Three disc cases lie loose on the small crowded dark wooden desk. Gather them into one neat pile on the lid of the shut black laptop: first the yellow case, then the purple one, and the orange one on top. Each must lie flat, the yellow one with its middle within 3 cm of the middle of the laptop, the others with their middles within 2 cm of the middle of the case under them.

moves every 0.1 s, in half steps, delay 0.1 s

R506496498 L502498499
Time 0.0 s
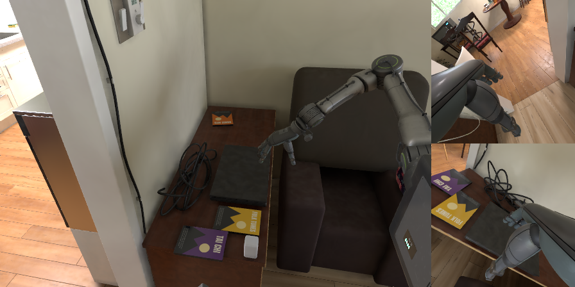C534 R559693503500600500402500520114t518487647i525624648m505625649r485625645l467623622e661604521 L458693322500600500598500480114t518513647i525376648m505375649r485375645l467377622e532699282

hold
Ri501500500r500488501l500497501
Ri502500500m502500500r500451492l502474508
Ri503500500r502430465l507437495 L502498496
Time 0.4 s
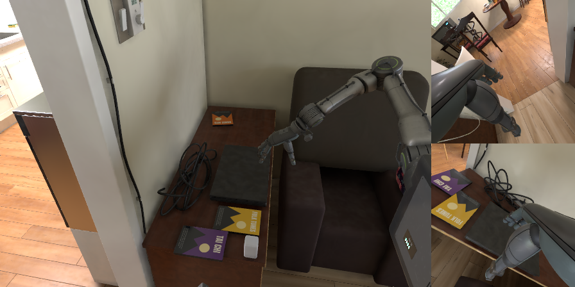C534 R559693503500600500402500520114t518487647i526624649m505625649r485618645l467620624e661606521 L458693322500600500598500480114t518513647i525376648m505375649r485375645l467377622e532699282

Rm502500500r503440437l509428462
Rr503472444l505454445
Rm501500500l502486455
Rl500502483
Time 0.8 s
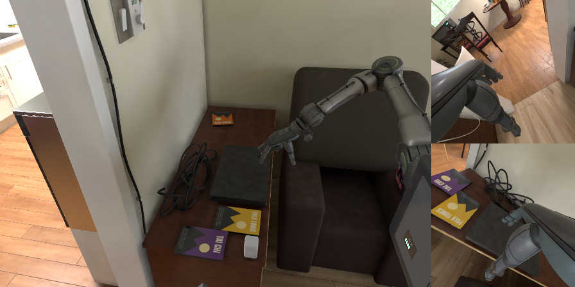C534 R559693503500600500402500520114t518487647i528624648m507625649r488548583l474545583e661606521 L459693322500600500598500480114t518513647i525376648m505375649r485375645l467377622e532699282

Rr500500498l501500498
R505498494501498502500r500500499l501500498
R504502485501498504500
R501512470501494512500
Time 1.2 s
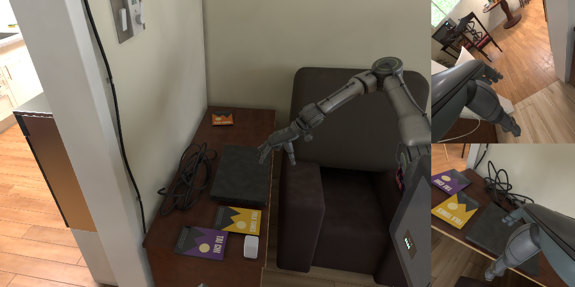C534 R559693502500600500402500519114t518487647i528624648m508625649r488548579l475546574e662607521 L458693322500600500598500480114t518513647i525376648m505375649r485375645l467377622e532699282

R497524453500490517500l500500498
R492534440500486522500
R488538433502486523500
R485538433502486523500
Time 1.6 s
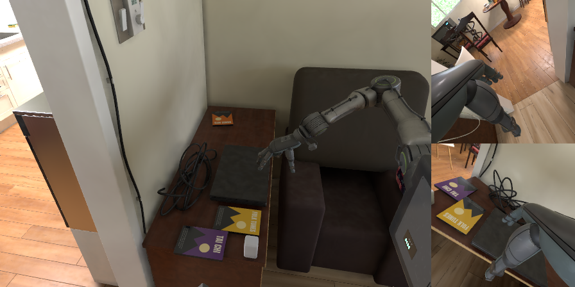C534 R557698494490599500401490513114t518487647i528624648m508625649r488548579l474546571e666626524 L459693322500600500598500480114t518513647i525376648m505375649r485375645l467377622e532699282

R483540434502488523500
R482544435502488520500
R481548438502488520500
R480550439501488519500
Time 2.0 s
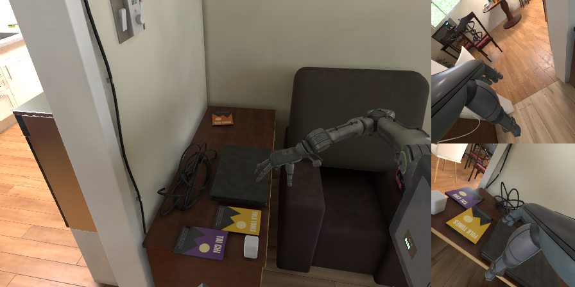C534 R553706483477597500403477506114t518487647i528624648m508625649r488548579l474546571e669660521 L459693322500600500598500480114t518513647i525376648m505375649r485375645l467377622e532699282

R479554442501488519500
R476558441500490517500
R476566444501490516500
R472574446500492514500
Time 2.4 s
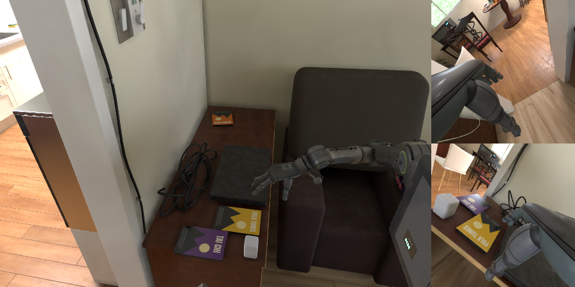C534 R548716473466594499406466499114t518487647i528624648m508625649r488548579l474546571e669691507 L459693322500600500598500480114t518513647i525376648m505375649r485375645l467377622e532699282

R471578452501492512500
R470580460
R473576468501498504500
R477564477
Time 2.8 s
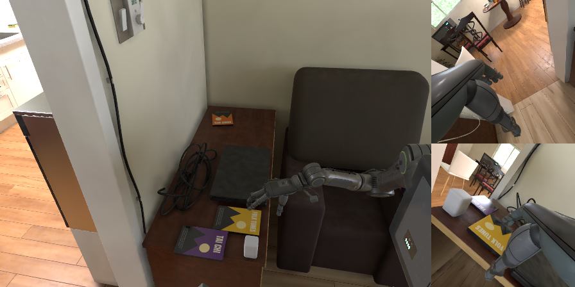C534 R543730465460592498408460495114t518487647i528624648m508625649r488548579l474546571e668715486 L459693322500600500598500480114t518513647i525376648m505375649r485375645l467377622e532699282

R484546484
hold
hold
R502500499
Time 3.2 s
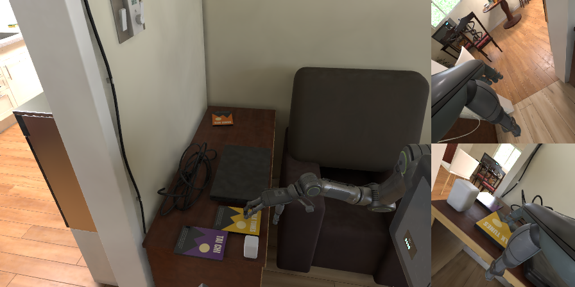C534 R540737463460591498409460495114t518487647i528624648m508625649r488548579l474546571e666724474 L458693322500600500598500480114t518513647i525376648m505375649r485375645l467377622e532699282

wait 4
R503496498
R503494498
hold
hold
hold
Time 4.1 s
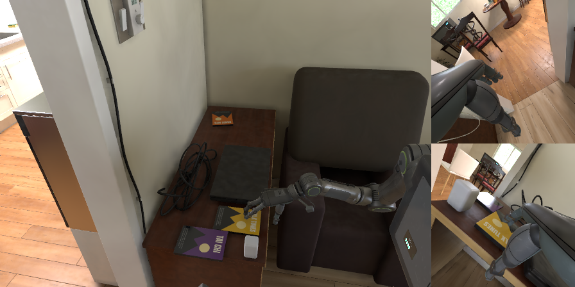C534 R540737463460592498409460495114t518487647i528624648m508625649r488548579l474546571e666724474 L459693322500600500598500480114t518513647i525376648m505375649r485375645l467377622e532699282

R500512500
R498526501
R497536502
R497534502
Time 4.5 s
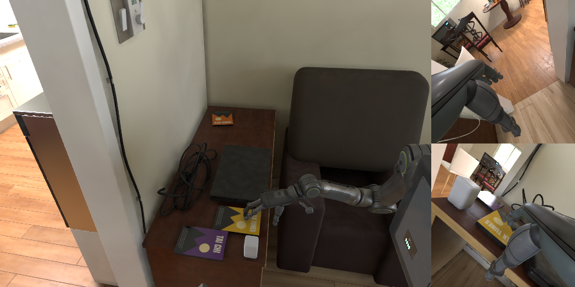C534 R540740463460592498409460495114t518487647i528624648m508625649r488548579l474546571e666725472 L459693322500600500598500480114t518513647i525376648m505375649r485375645l467377622e532699282

R498530504
R501524502
R507514500
R518510497
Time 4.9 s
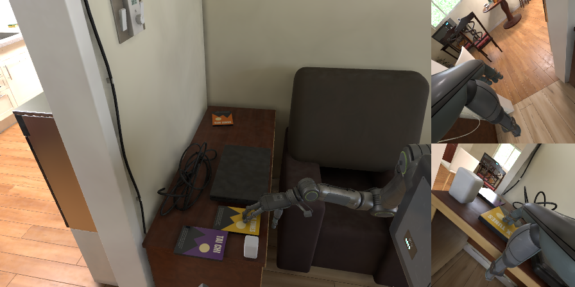C534 R539745463459591498409459495114t518487647i528625648m508627648r488548579l474546571e667726469 L459693322500600500598500480114t518513647i525376648m505375649r485375645l467377622e532699282

R529508497m500496501
R543506495
R556504493i500496502m500493502 L502498499
R562504491i500495502m500492502
